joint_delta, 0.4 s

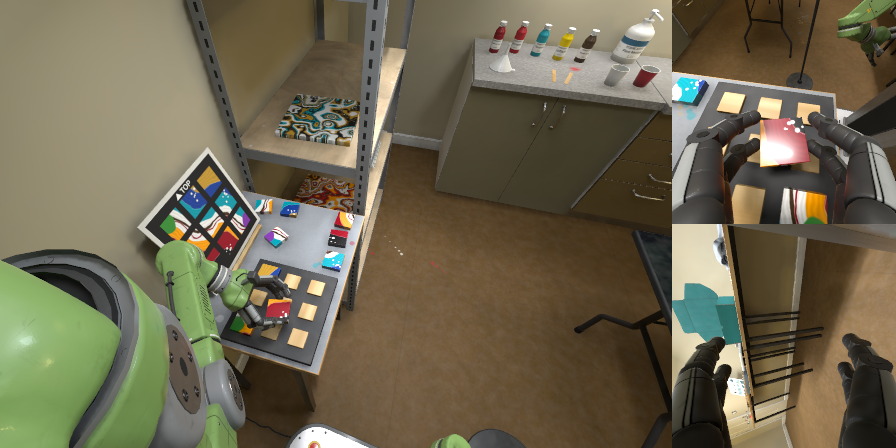R joints 0 -31 44 22 119 129 124, -14 -261 740, -90 -26 -36, 35 10 -93, 126, tips 18 -74 147, 18 74 147, -18 74 147, -18 -74 147. L joints 47 -35 76 46 98 -147 31, 350 271 932, 15 -71 -69, -98 -21 1, 52, tips 18 34 147, 18 -34 146, -18 -35 147, -18 35 147. Torso joints 815. Base. Head 20 51. Camera 101 27 1656, 59 22 -78, 35 -94 0

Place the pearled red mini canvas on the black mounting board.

R499500500500501500501500 L353602441441483518468501t500500499i500500500m500504499r500495499 B500500500 E499500
